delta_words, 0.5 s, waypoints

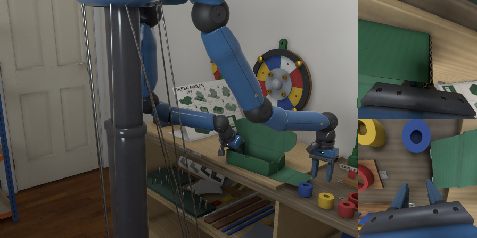R 557 635 1339, 1 100 -1, -73 2 69, 45. L 269 641 1601, 43 78 46, -72 -1 69, 14. Base. Camera 685, 0 29 96, 100 0 0

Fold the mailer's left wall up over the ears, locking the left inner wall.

R left 2 ccw 1 L down 14 tipaway 1 ccw 1 tipright 1 close 3 B500500500
